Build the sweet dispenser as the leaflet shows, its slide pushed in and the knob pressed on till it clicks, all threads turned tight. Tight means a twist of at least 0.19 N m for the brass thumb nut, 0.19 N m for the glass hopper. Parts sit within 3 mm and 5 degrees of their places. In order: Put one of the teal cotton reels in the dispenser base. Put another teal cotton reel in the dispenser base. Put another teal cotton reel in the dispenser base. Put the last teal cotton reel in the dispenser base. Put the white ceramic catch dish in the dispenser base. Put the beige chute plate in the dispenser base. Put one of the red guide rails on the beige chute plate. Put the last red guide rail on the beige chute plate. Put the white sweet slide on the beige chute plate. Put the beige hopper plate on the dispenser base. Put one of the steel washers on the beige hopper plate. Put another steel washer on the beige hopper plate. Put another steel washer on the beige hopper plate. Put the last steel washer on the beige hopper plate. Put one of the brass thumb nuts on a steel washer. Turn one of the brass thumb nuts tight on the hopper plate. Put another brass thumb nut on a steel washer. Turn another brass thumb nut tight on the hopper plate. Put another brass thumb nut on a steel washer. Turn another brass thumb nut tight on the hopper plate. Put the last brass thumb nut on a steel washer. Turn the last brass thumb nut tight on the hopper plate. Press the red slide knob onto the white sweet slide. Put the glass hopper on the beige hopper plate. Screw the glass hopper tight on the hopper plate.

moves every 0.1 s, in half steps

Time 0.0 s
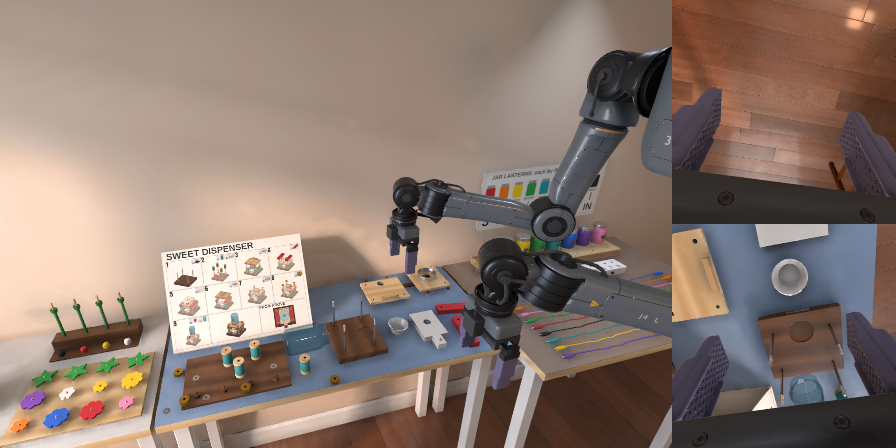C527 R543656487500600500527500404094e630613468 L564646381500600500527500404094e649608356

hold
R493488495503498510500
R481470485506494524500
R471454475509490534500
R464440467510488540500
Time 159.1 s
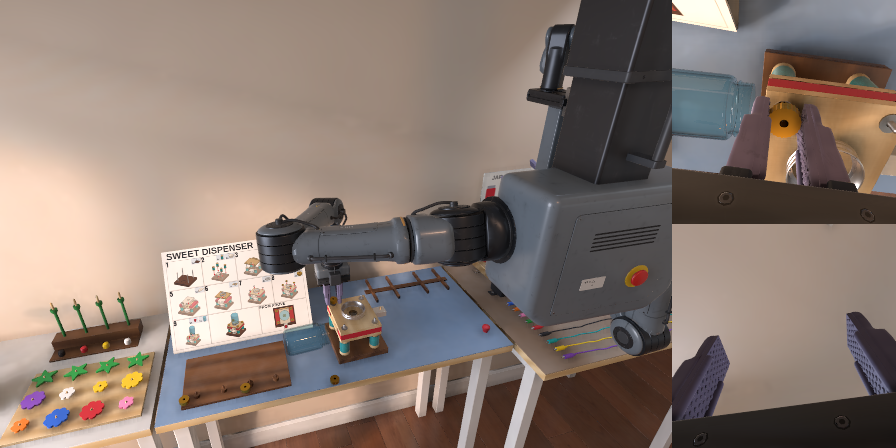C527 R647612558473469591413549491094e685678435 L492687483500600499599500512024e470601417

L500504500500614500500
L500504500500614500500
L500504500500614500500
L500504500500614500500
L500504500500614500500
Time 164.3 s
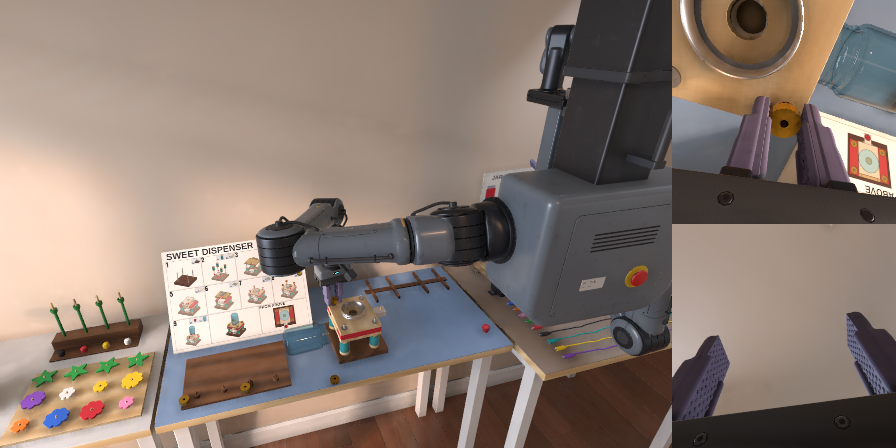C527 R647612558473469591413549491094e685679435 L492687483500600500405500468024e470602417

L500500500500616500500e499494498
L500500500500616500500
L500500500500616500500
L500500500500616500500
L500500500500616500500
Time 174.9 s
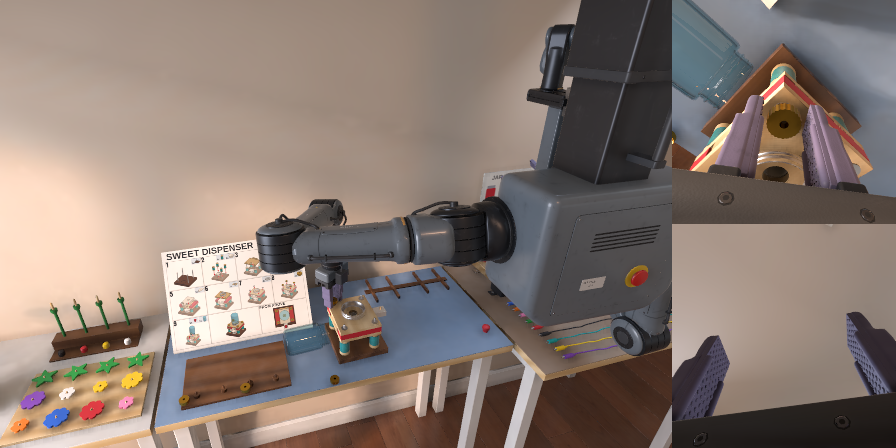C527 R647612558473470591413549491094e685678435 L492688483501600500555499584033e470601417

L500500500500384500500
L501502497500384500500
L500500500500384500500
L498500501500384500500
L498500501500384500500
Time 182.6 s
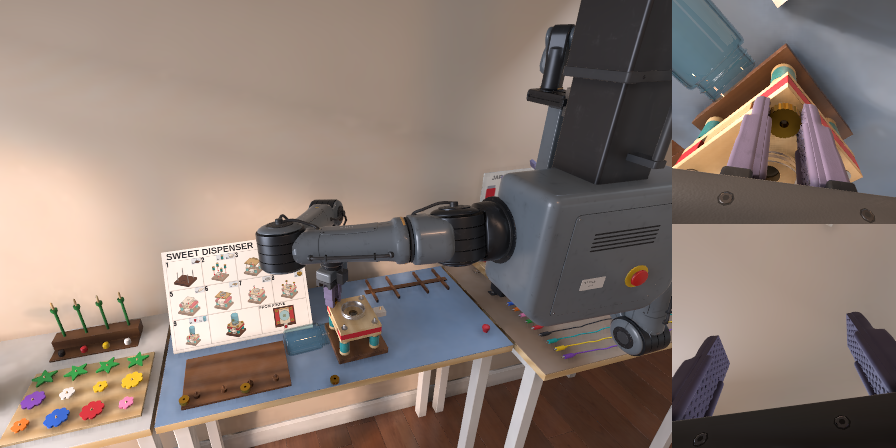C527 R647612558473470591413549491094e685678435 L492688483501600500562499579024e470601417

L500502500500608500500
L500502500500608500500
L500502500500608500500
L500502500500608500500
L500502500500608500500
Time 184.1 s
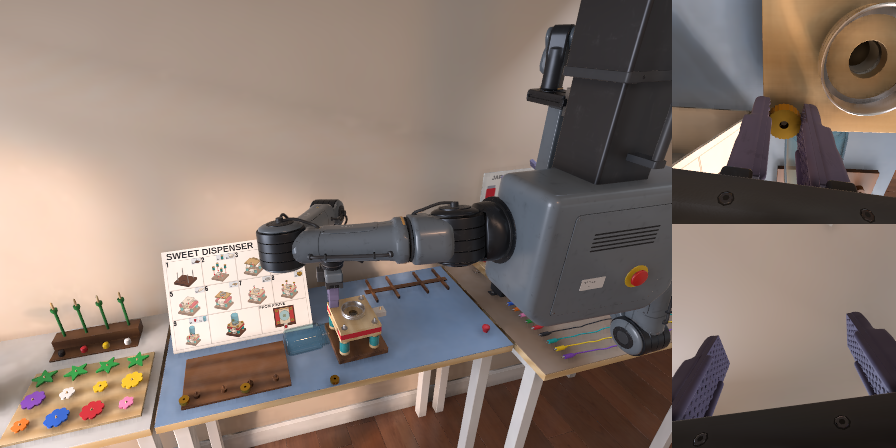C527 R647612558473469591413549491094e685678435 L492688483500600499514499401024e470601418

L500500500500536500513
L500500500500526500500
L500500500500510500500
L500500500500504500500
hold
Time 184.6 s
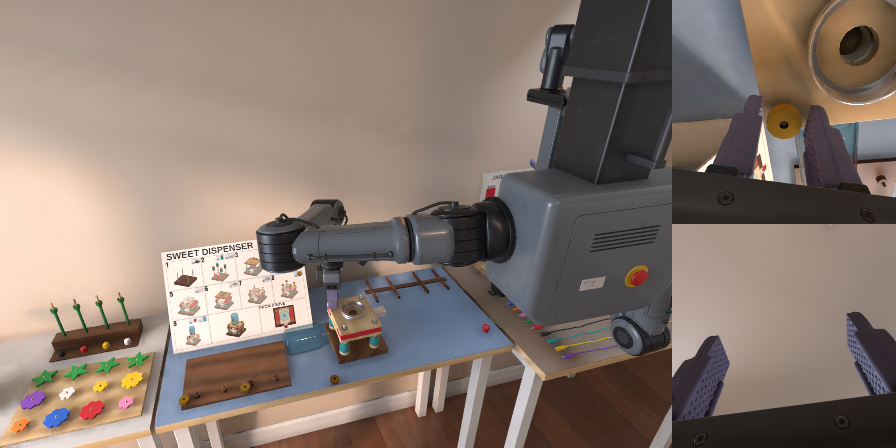C527 R647612558473469591413549491094e685678435 L492688483499600500497500400037e470601418

hold
hold
hold
L500472500
L497448499500498500500e497478490
L489452492499490498500e497472481
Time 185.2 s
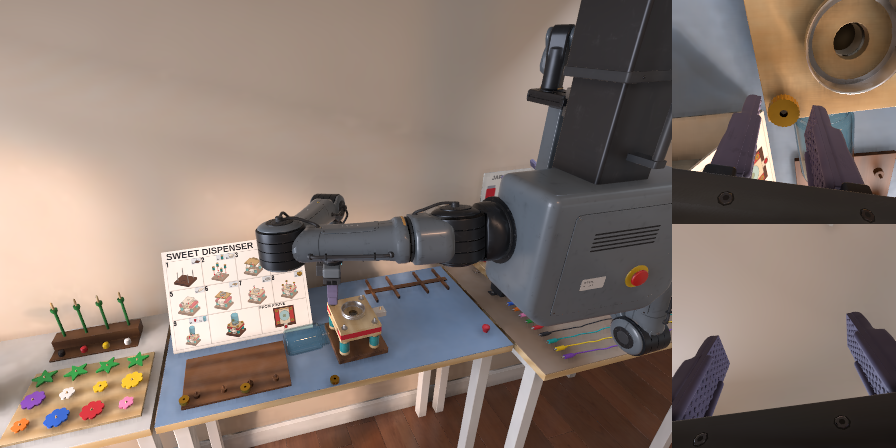C527 R647612558473469591413549491094e685678435 L492683483499600500497500400037e469599417

L481468485499480498500e497478477
L474476482499476498500e498482471
Re499498498 L474478482501474497500e501480472
L455492470501456497500
L425514449502426495500
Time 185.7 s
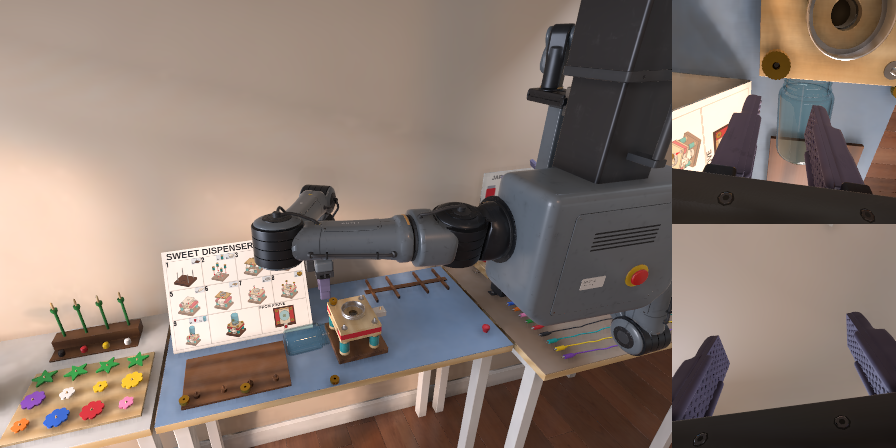C527 R647612558473469591413549491094e685678435 L484676478502600501524500403037e469594408

L406532430502406492500
Re500502500 L397536426503400494500e516524407
L394536428507398496500
L395536431508396498500
L393536426506396499500
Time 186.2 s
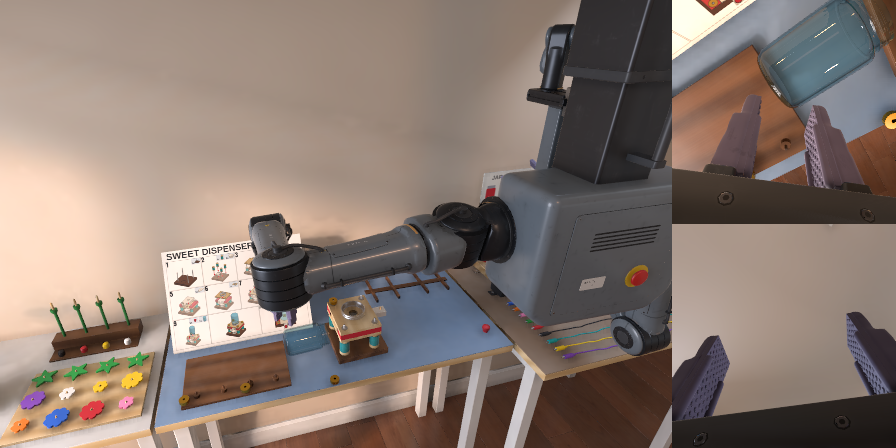C527 R647612558473470591413549490094e685678435 L457686458504600508593499464037e474599385

L390534429509398500500e521520450
L389534428510396502500
L391534427508396502500
L388534426506398503500e509514486
L386534427506398506500e504516498
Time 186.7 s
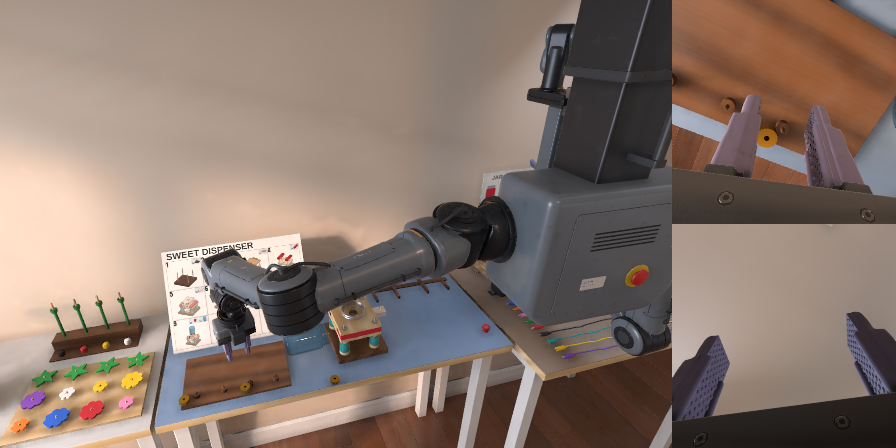C527 R647612558473470591413549490094e685678435 L426695437492599514582498558037e478603376

L388534426505396509500e494512514
L390532425503398510500e488508529
L405526437502414508500e482502543
L430520453499436507500e481496546
L457510475499460507500e486492533
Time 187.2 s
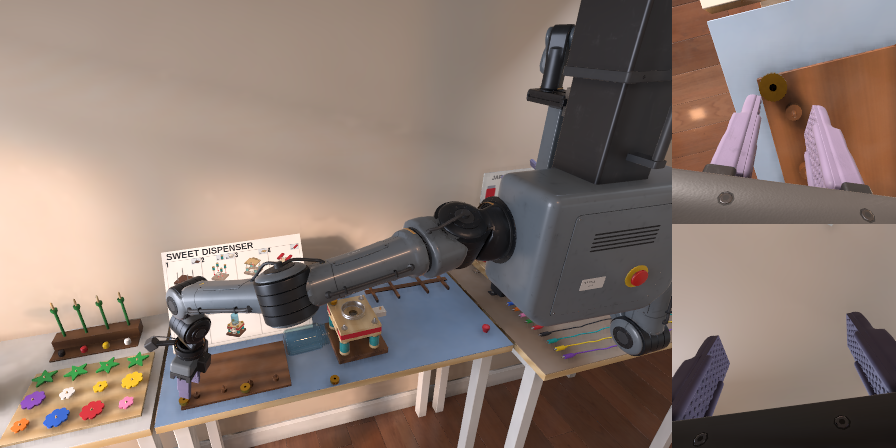C527 R647612558473469591413549491094e685678435 L401704419478597503511499599037e475605384

L482504492e492492515
Le497496504
hold
L499498503500500500500
hold
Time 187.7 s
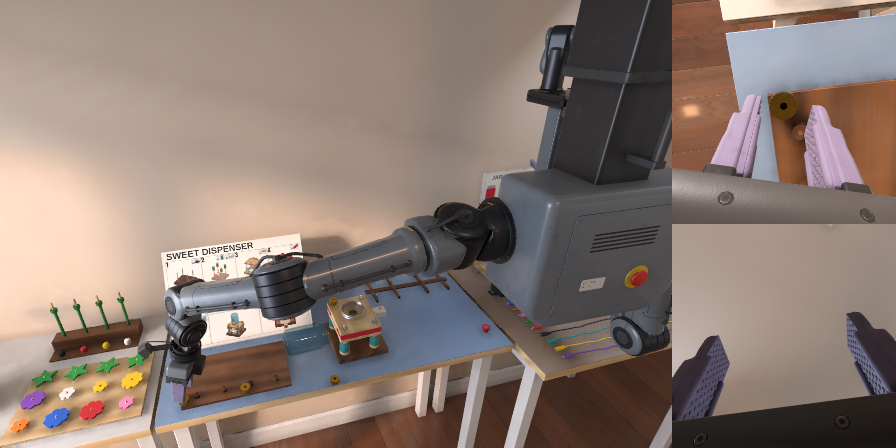C527 R647612558473469591413549491094e685679435 L398704417476597501503499600037e474604386

L498504501
L496518502
L493530504
L493526504498502501500e489484535
L496518500
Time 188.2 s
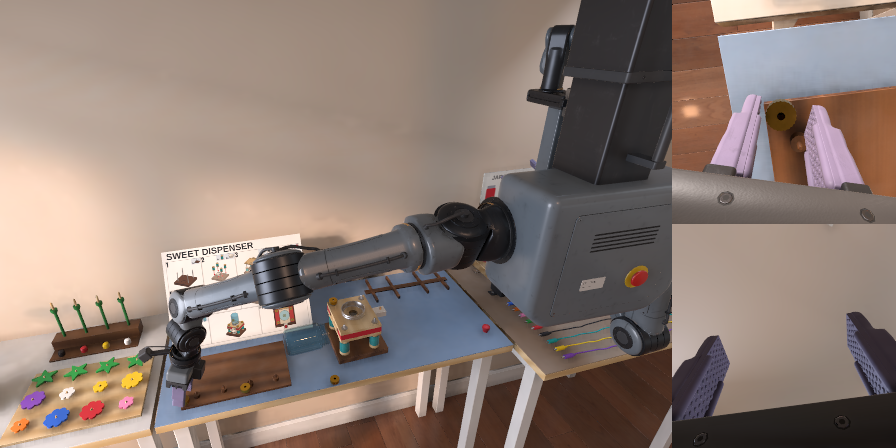C527 R647612558473469591413549491094e685678435 L397709418476597501504500600037e472602392

L496516497500500500500
L497514499
L498512501
L498508501
L498504501
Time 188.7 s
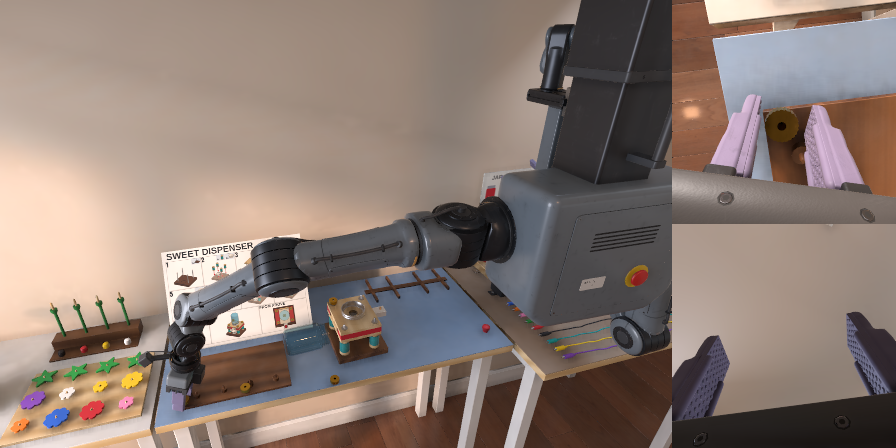C527 R647612558473469591413549491094e685678435 L396713418476597501504500600037e471600397

hold
L500500500
L502500499500500500477
hold
L500500500
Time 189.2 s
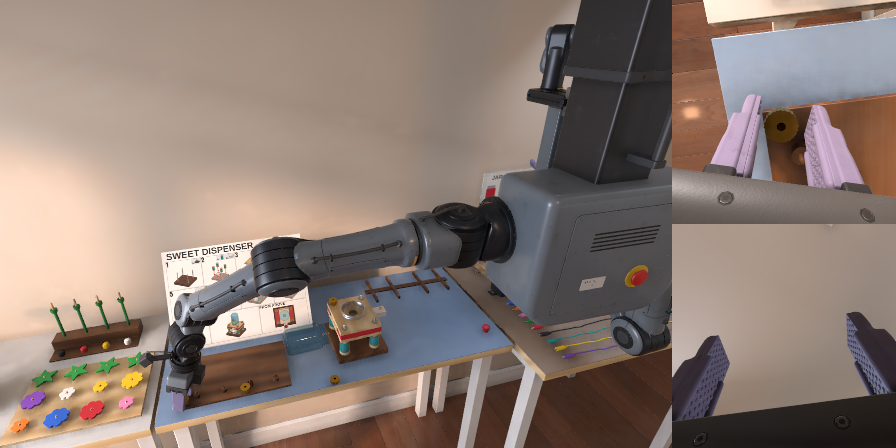C527 R647612558473469591413549491094e685678435 L396713418476597501504500600037e471600397

hold
hold
hold
hold
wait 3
L500472500
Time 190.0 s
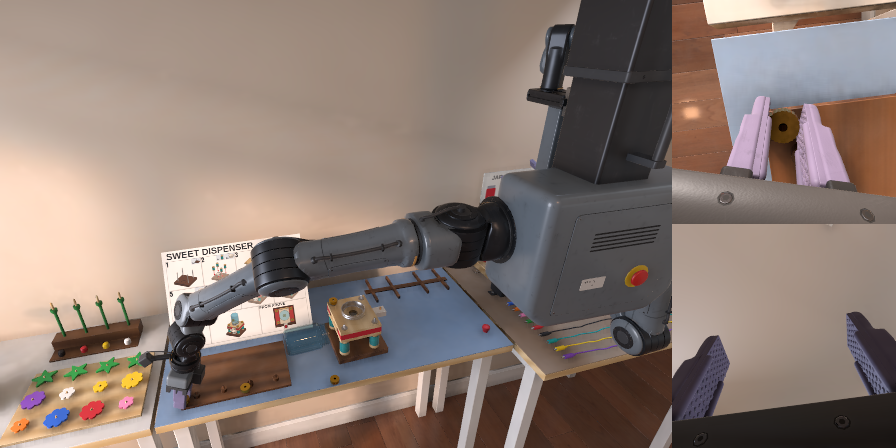C527 R647612558473469591413549491094e685678435 L396713418476597501504500600024e471600397

L503444501e509496452
L514424509500504500500e514490441
L530420518499512498500
L559438539499524498500
L586462556500534500500
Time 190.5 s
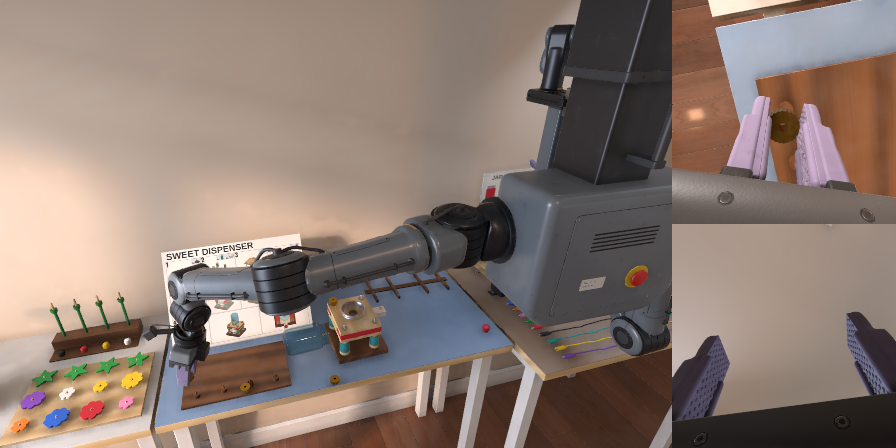C527 R647612558473469591413549490094e685678435 L403695423476597503514500599024e475599381

L606476568500538500500e525502446
L615482572500542500500e520504460
L617482576501544497500e515500472
L619482575501544497500e507498487
L619484575499544498500e501500497
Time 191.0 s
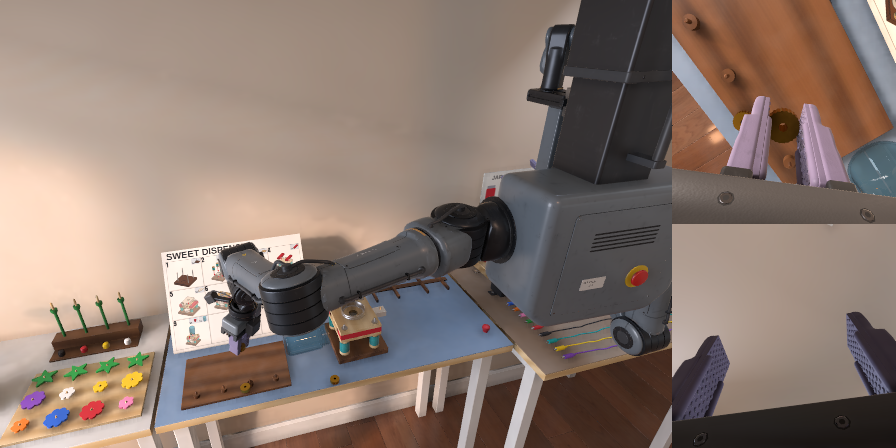C527 R647612558473469591413549491094e685678435 L434689442479597512550500586024e480599371

L619484575499544498500
L619482575502544499500
L620482572502544499500
L620484572499544498500e479500541
L619482575499544498500
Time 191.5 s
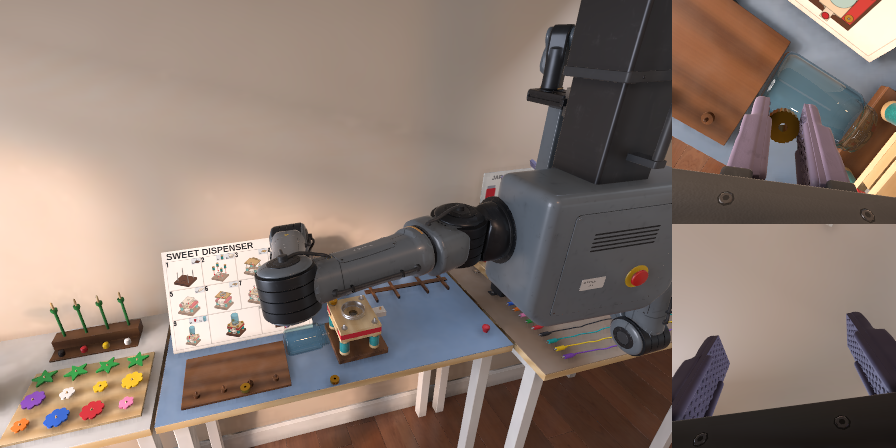C527 R647612558473470591413549491094e685678435 L466685462485597519581501559024e477598378

L619482575499544498500
L620482572499544498500
L619482570499544498500
L617482571502544499500
L607484565502540499500
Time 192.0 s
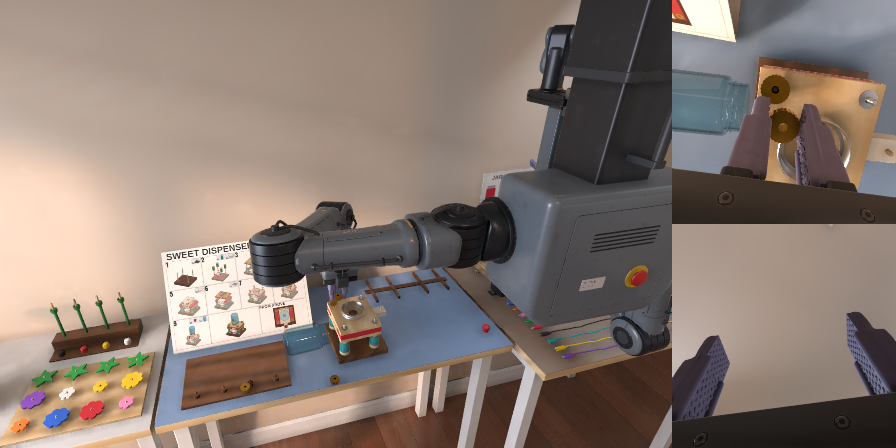C527 R647612558473469591413549491094e685679435 L499679482495597523598500520024e470596402

L593488555500534500500e494488603
L564502536499524498500
L535514522499512498500
L513514507500504500500
L503504501
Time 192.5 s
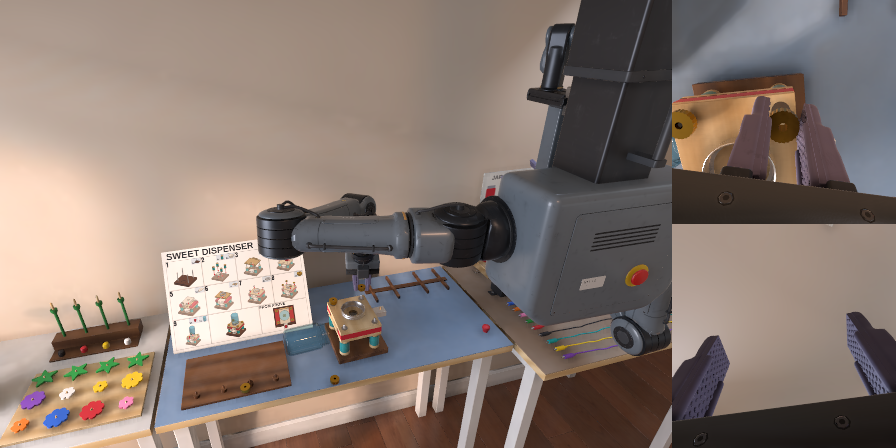C527 R647612558473469591413549491094e685678435 L514680491499597524600500501024e469595420

hold
hold
L498512501
L498524501
L500526500
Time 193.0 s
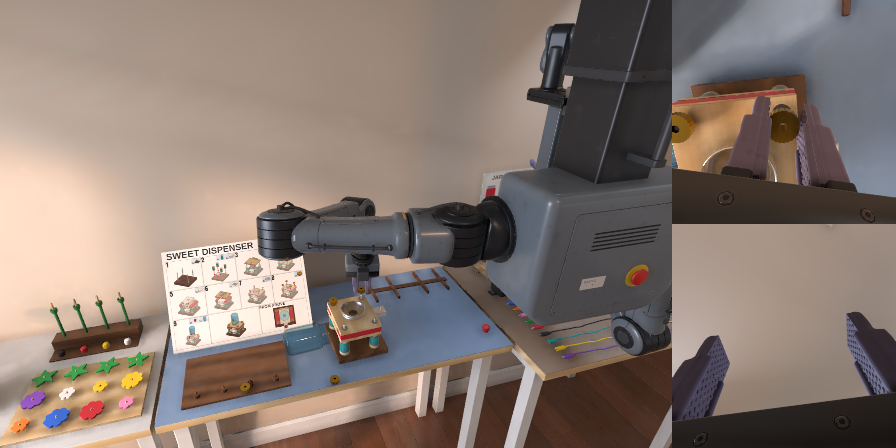C527 R647612558473469591413549491094e685678435 L514683491499597524600500501024e470595420

L500518500
L500510500
L500502500
hold
hold
hold
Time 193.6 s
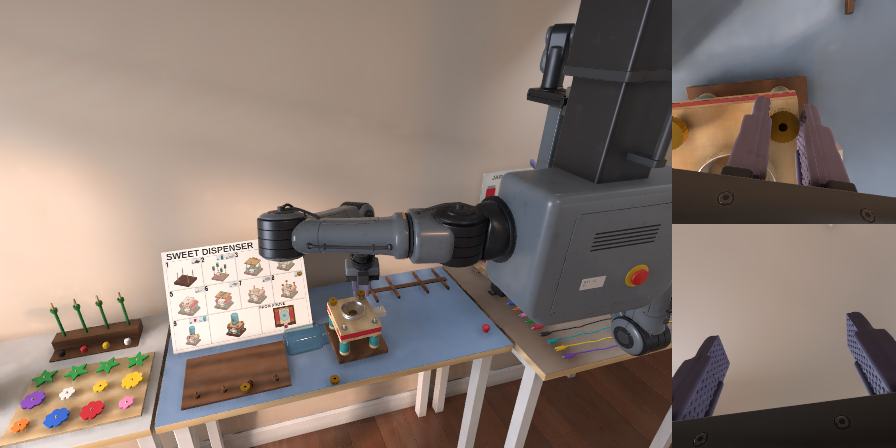C527 R647612558473469591413549491094e685678435 L514685491499597524600500502024e470596420

L500506500
L500510500500500500513
hold
hold
hold
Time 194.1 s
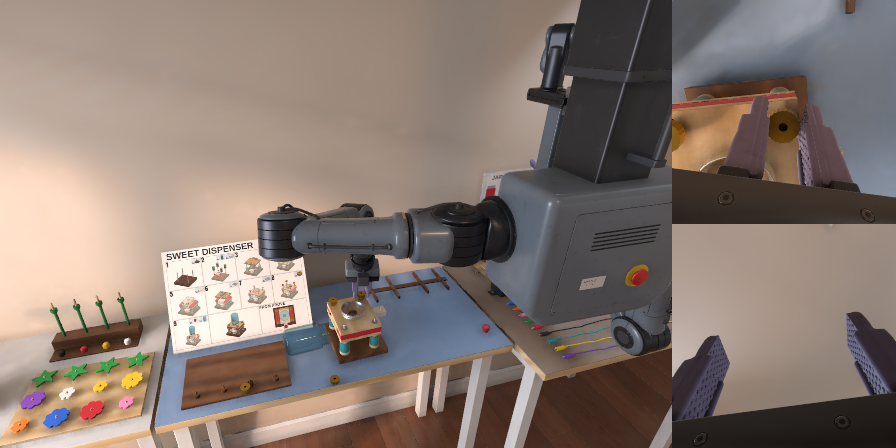C527 R647612558473469591413549491094e685678435 L514686491499597524600500502034e470596420

hold
hold
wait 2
L500500496474500498500
L499498489451492497500e516484602
L501494497462468497500e514484578
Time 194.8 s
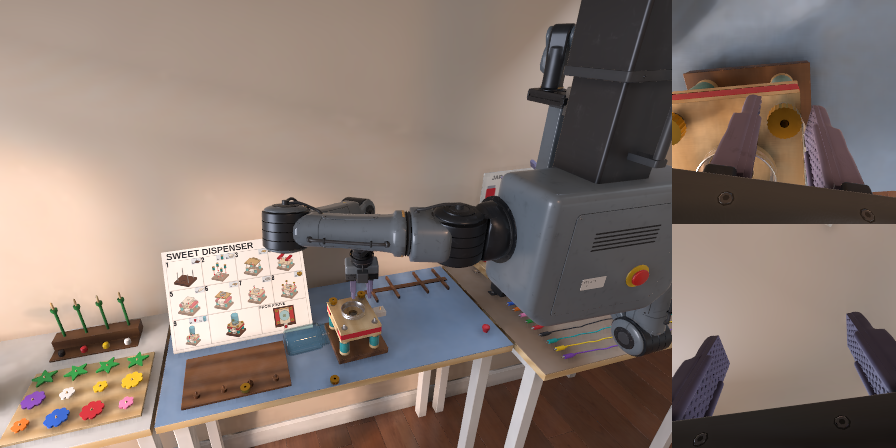C527 R647612558473469591413549491094e685678435 L514687490500600506600499504037e471595431

L499498498486442499500
L499502494496418500500
L501500497498402501500
L501500502500396500500
L499500503500396500500e499500498
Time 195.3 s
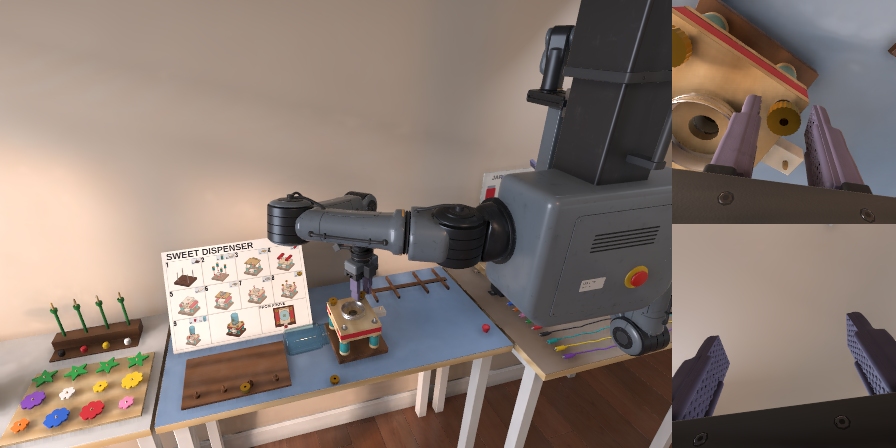C527 R647612558473469591413549491094e685679436 L514686490500600500568500573037e472596434

L499502498500396500500
L500500500500396500500
L500500500500394500500
L500500500500394500500e499498503
L500500500500396500500
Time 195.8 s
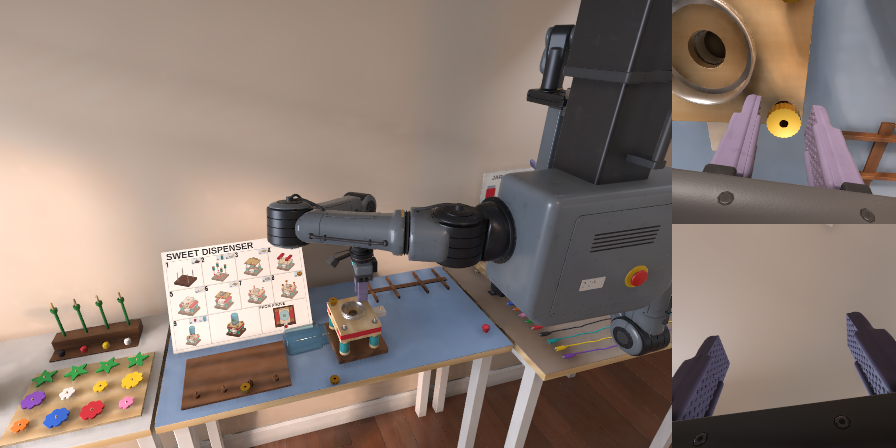C527 R647612558473470591413549491094e685679435 L514687489500600500475500597037e472596434

L501500502500396500500e500494504
L500502500500396500500
L500500500500396500500e499494503
L499500498500394500500
L500500500500394500500
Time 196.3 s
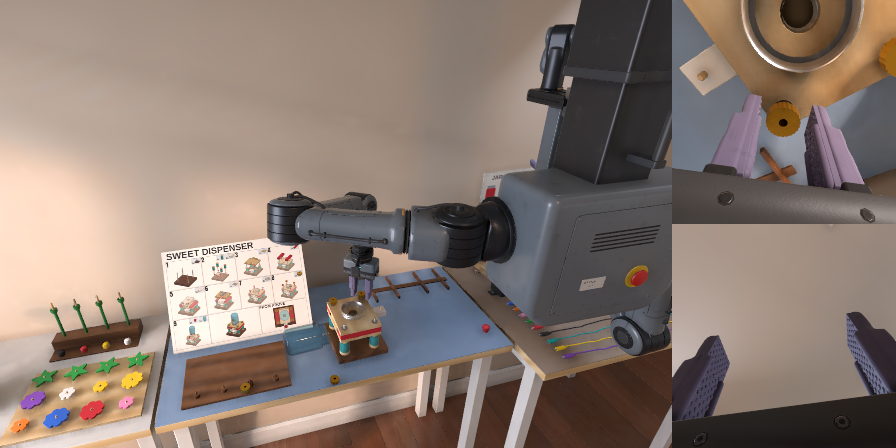C527 R647612558473469591413549491094e685678435 L514686490500600501405500532037e472595434

L500502500499396498500
L500500500500402500500
L500500500500422500500e500500500
L500500500500446500477
L500500500500472500500
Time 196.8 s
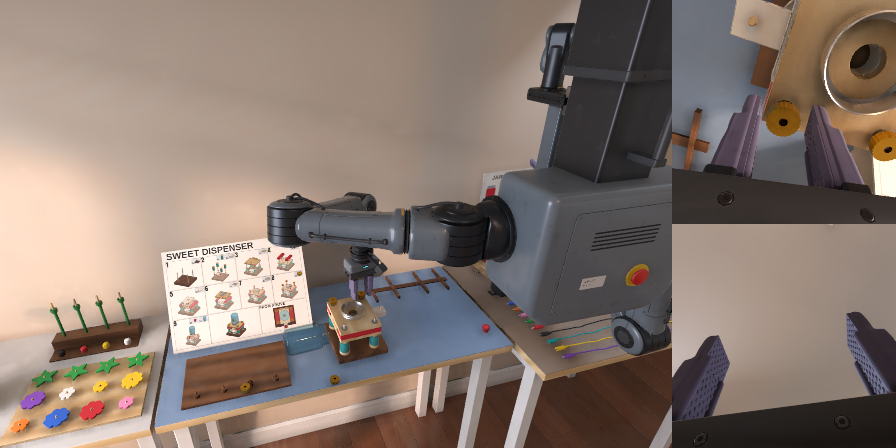C527 R647612558473469591413549491094e685678435 L514687489500600500411500455037e472596434

L500500500500490500500
L500500500
hold
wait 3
L500502500
L500502500500508500500
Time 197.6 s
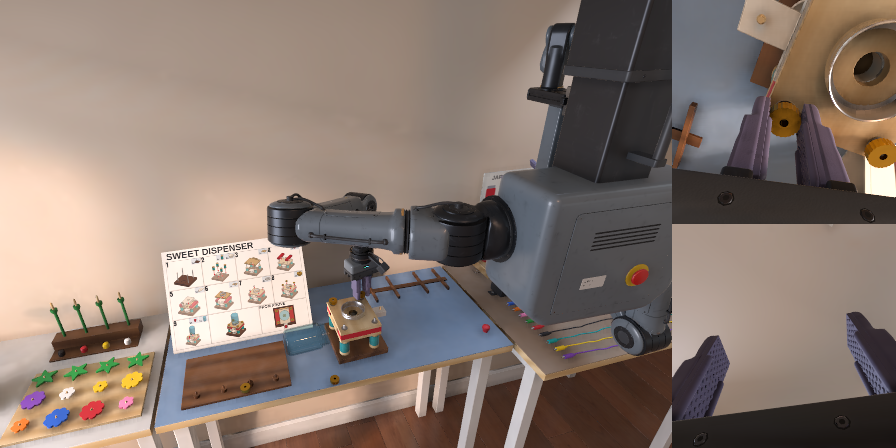C527 R647612558473469591413549491094e685678435 L514687489500600500413500451024e472596434

L500504500500548500500
L500504500500592500500
L500504500500612500500e499492503
L500504500500616500500
L500504500500616500500
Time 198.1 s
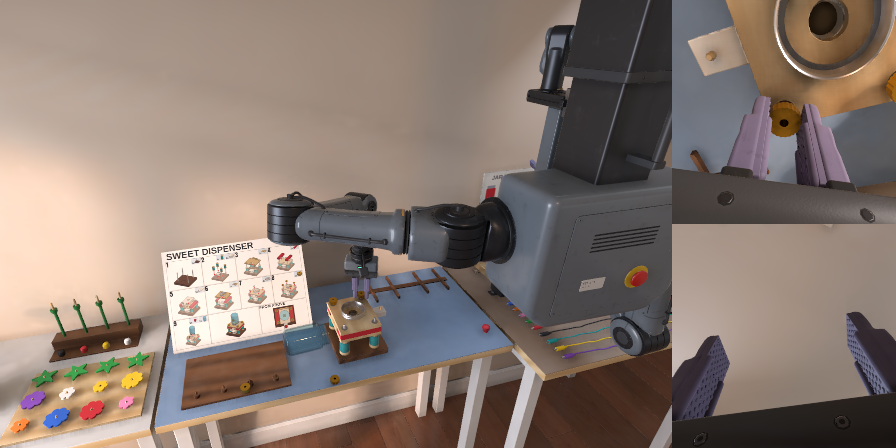C527 R647612558473470591413549490094e685679435 L514687489500600500404500528024e472595435

L500504500500614500500
L500504500500614500500e501494502
L500504500500616500500
L500504500500616500500
L500504500500616500500
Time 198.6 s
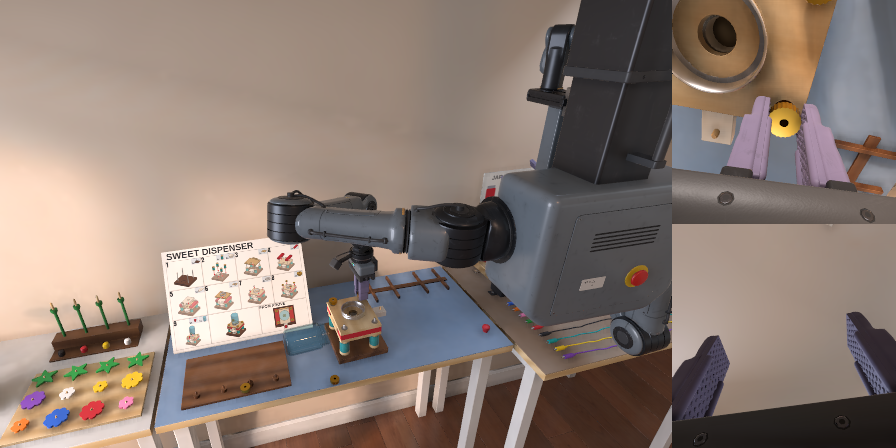C527 R647612558473469591413549491094e685678435 L514687489500600500479500598024e472594435

L500504500500616500500e499496503
L500504500500616500500
L500504500500616500500
L500504500500616500500e502494504
L500504500500616500500
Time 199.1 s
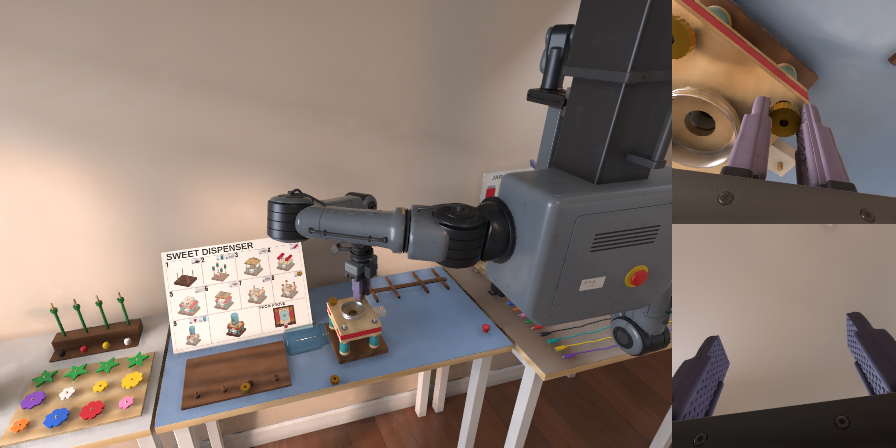C527 R647612558473470591413549491094e685678435 L514687489500600500577500564024e472593435

L500504500500616500500
L500504500500616500500e498494501
L500504500500616500500
L500504500500616500500
L500504500500616500500
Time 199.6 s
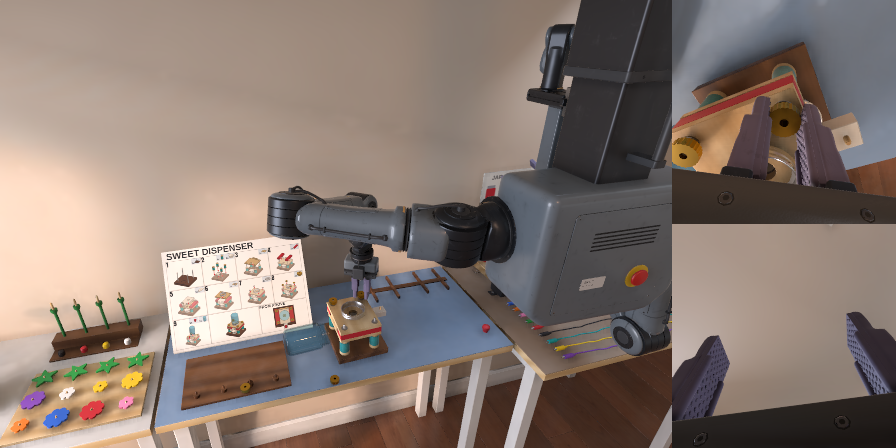C527 R647612558473469591413549491094e685678435 L514687489500600500592500461024e472592436

L500504500500616500500e502494504
L500504500500616500500
L500504500500616500500
L500504500500616500500e502494504
L500504500500616500500
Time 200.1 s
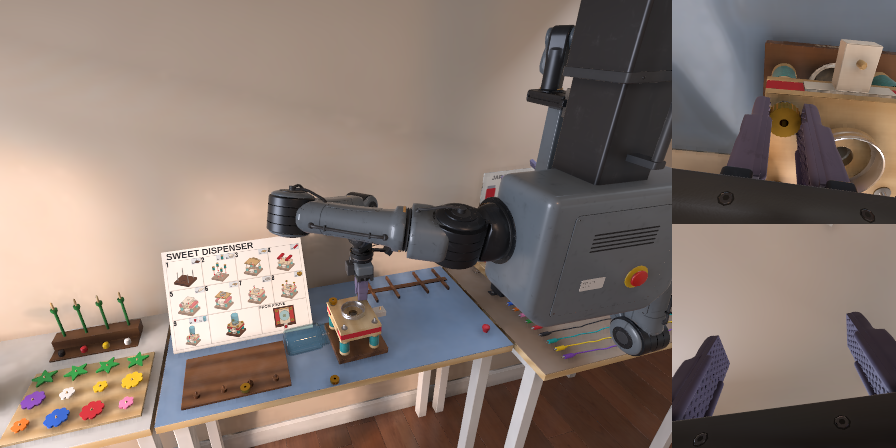C527 R647612558473469591413549491094e685679436 L514687489500600500509500400024e473591436

L500504500500608500510
L500504500500568500500
hold
hold
hold
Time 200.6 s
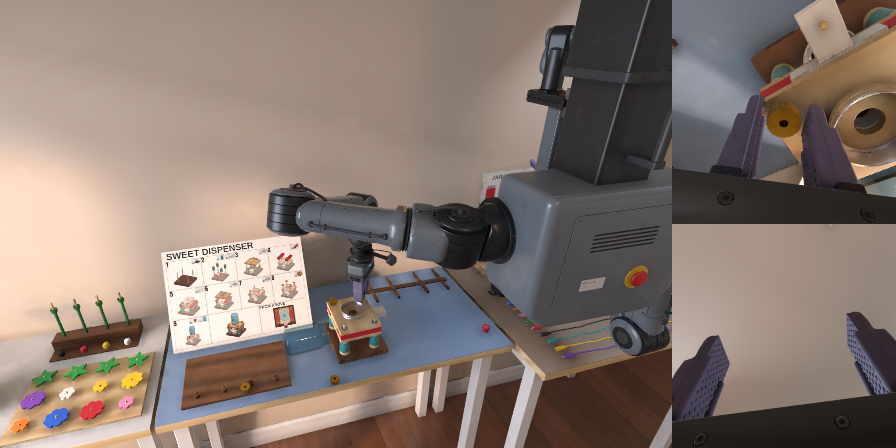C527 R647612558473469591413549491094e685679436 L514687489500600500458500409034e473591436

hold
L500500500500492500500
L500500500500452500500e501498502
L500498500500408500500
L500498500500388500500
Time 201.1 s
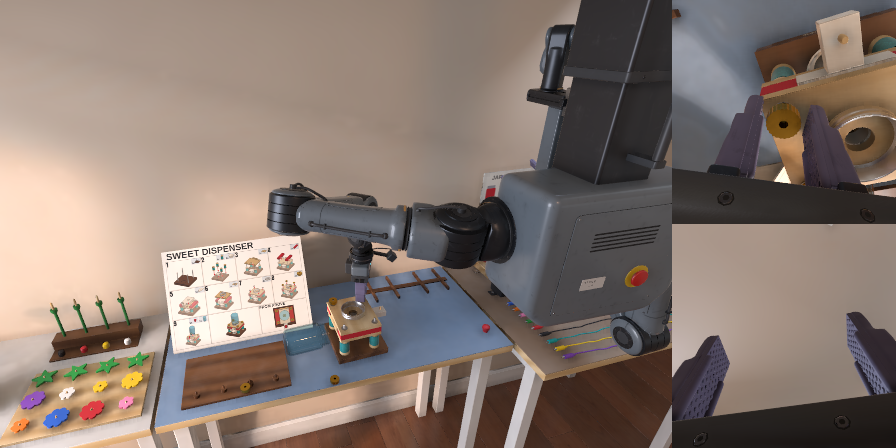C527 R647612558473469591413549491094e685678435 L514687489500600500493500400034e473591436

L500500500500384500500e499502498
L500500500500384500500
L500498500500384500500
L500500500500384500500
L500500500500384500500e499500498
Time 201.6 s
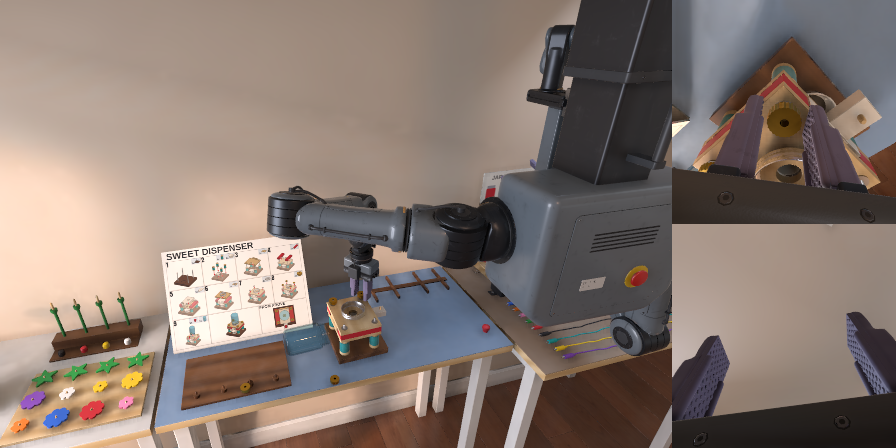C527 R647612558473469591413549491094e685679435 L514687489500600500586500449034e472592436

L500500500500384500500
L500500500500384500500
L500500500500384500500
Re500502500 L500500500500384500500e500502500
L500500500500384500500
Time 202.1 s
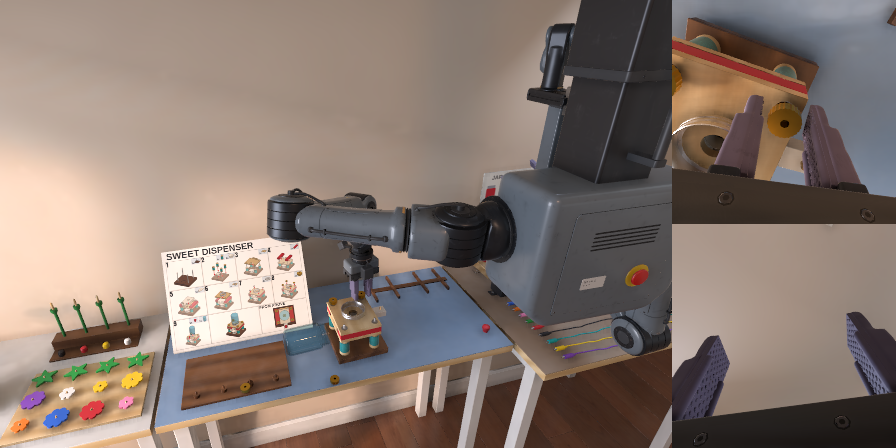C527 R647612558473470591413549491094e685678435 L514687489501600500584500554034e472593435

L500500500500384500500
L500500500498384501500
L500500500498384501500e499500503
L501500502500384500500
L500500500500384500500
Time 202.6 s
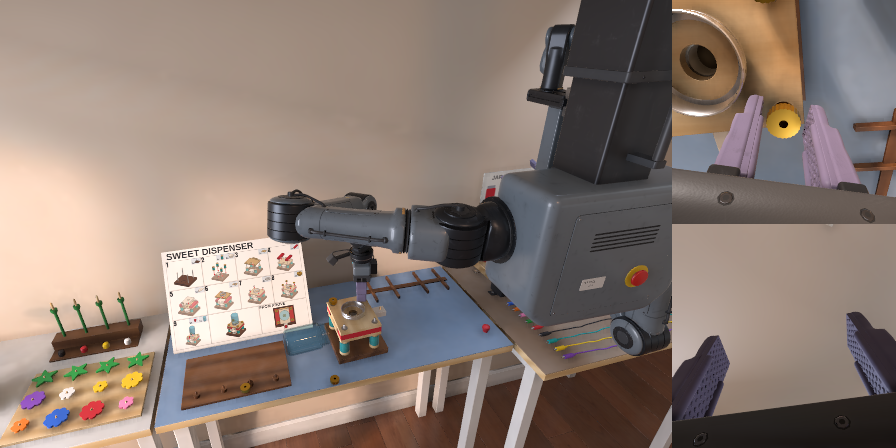C527 R647612558473469591413549491094e685678435 L514687490500600500490500600034e472594435

L499500498500384500500
L500500500500384500500e499500498
L500500500500384500500
L500500500500384500500
L500500500500384500500
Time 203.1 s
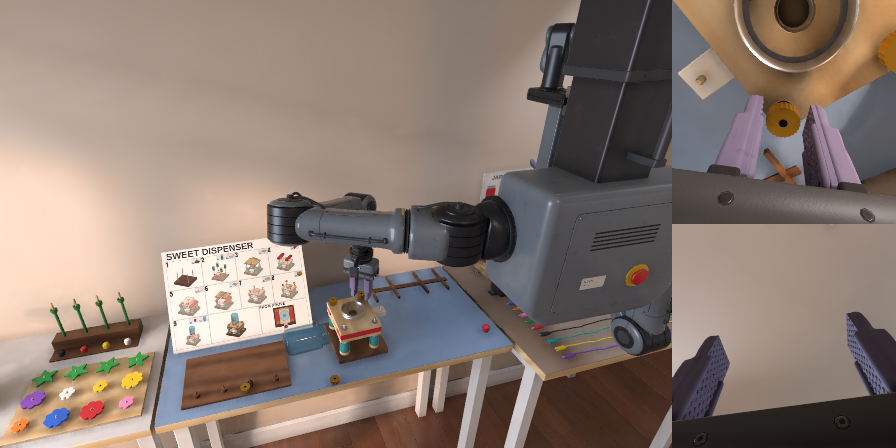C527 R647612558473469591413549491094e685678435 L514687489500600500407500536034e472596434

L500500500500384500500e499500503
L500500500500384500500
L500500500500392500466
L500500500500432500500
hold
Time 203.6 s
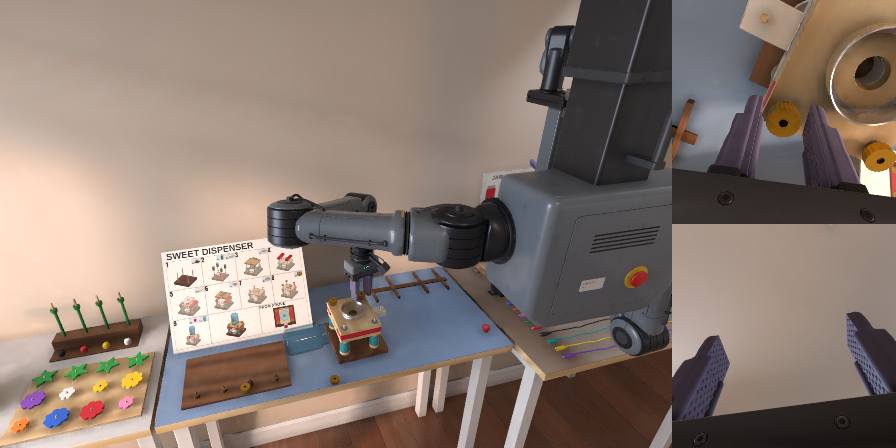C527 R647612558473469591413549491094e685679436 L514687489500600500417500445034e472597434

hold
L500500500500500500500
hold
hold
hold
L500500500500548500500
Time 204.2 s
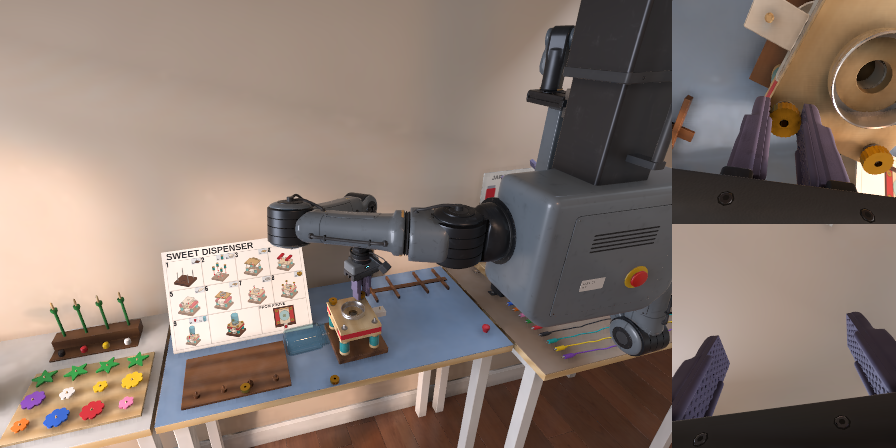C527 R647612558473469591413549491094e685679436 L514687489500600500415500448024e472597434

L500500500500598500500e500492500
L500500500500616500500
L500500500500616500500
L500500500500616500500
L500500500500616500500e499492503
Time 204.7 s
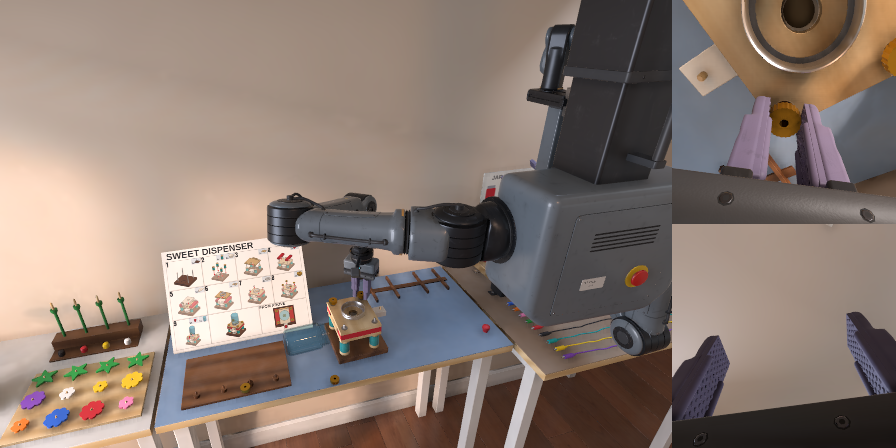C527 R647612558473470591413549491094e685678435 L514687489500600500414500551024e472596434

L499500498500616500500
L499500498500616500500
L500500500500616500500
L500500500500616500500e499492503
L500500500500616500500
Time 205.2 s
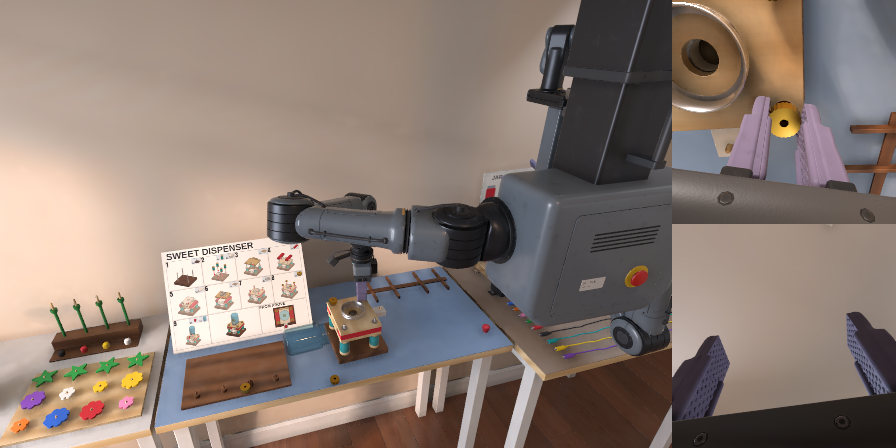C527 R647612558473469591413549491094e685679435 L514687489501600500507500600024e472594435

L500500500500616500500
L500500500500616500500
L500500500500616500500e499492503
L500500500500616500500
L500500500500616500500
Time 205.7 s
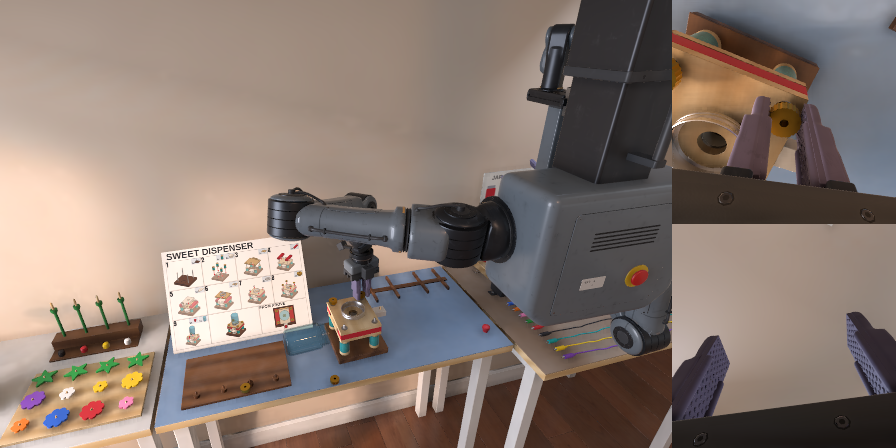C527 R647612558473469591413549491094e685678435 L514687489500600499592500539024e472593435

L500500500500616500500
L500500500500616500500e502494504
L500500500500618500500
L500500500500618500500
L500500500500616500500e501494502
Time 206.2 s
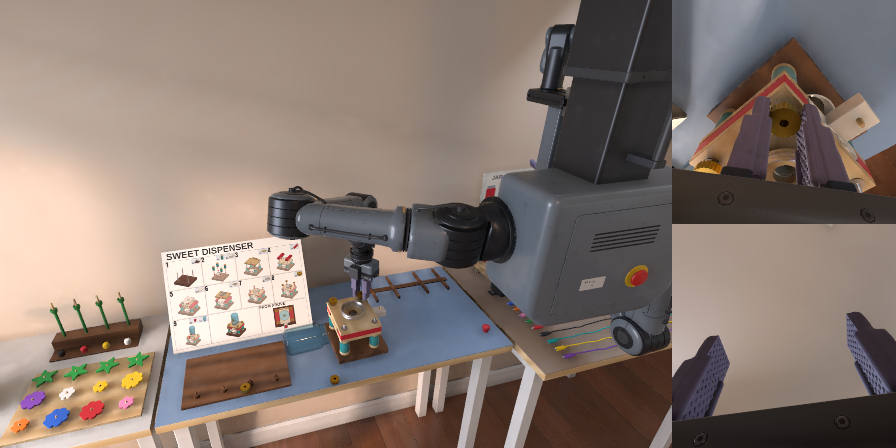C527 R647612558473469591413549491094e685678435 L514687489500600500576500435024e472592436

L500500500500616500500
L500500500500616500500e501492502
L500500500500616500500
L500500500500616500500
L500500500500608500510e500492500
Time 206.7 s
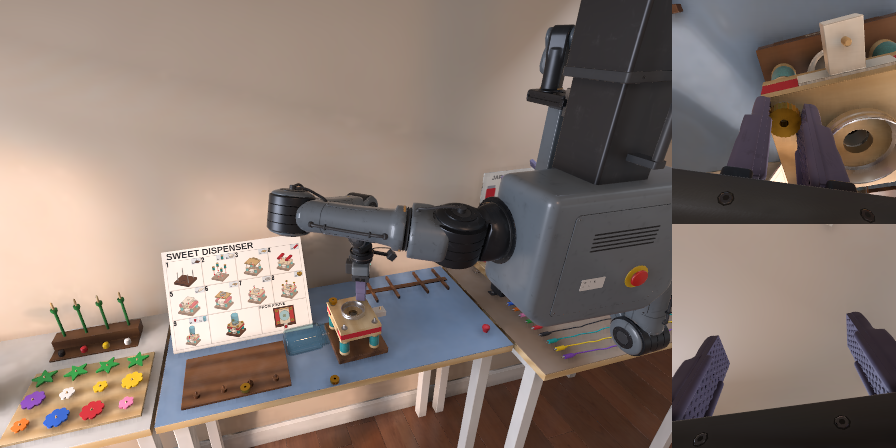C527 R647612558473469591413549491094e685679435 L514687489499600500477500403024e473591436

L500500500500568500500
hold
hold
L500500500500492500500
L500500500500450500500
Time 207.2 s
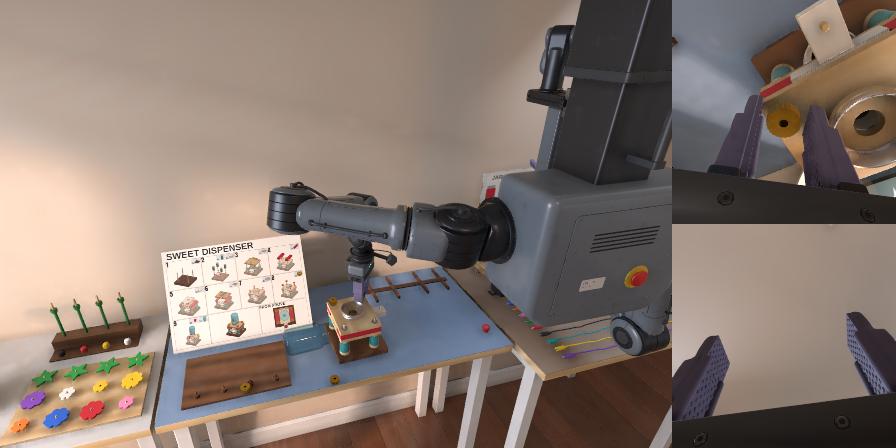C527 R647612558473469591413549491094e685679436 L514687489500600500464500407034e473590436

L500502500500406500500
L500502500500388500500
L500500500500386500500e500500500
L500500500500384500500
L500500500500384500500
